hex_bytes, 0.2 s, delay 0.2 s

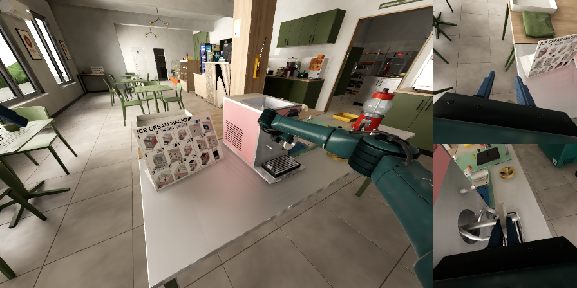R 335 320 584, 69 63 36, 45 2 -89, 9. L -471 119 303, -13 77 63, 98 0 20, 43. Base. Camera 531, 0 50 86, 100 0 0

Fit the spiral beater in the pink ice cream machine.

7FB7FF8038037F6808FF68008008008008008009C0800800800
